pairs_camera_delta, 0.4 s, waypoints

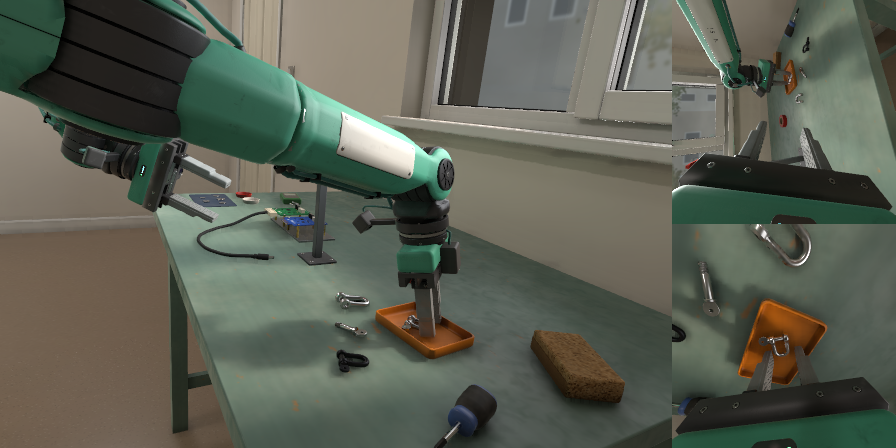R 133 137 618, 13 96 23, 40 -27 88, 32. L -184 -39 664, 90 44 1, -42 84 34, 50. Camera 301, 8 -96 -26

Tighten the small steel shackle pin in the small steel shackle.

R: position x=-1 y=-24 z=-8 | L: position x=+0 y=+0 z=+0 rotation rx=+0.0 ry=+0.1 rz=+0.0
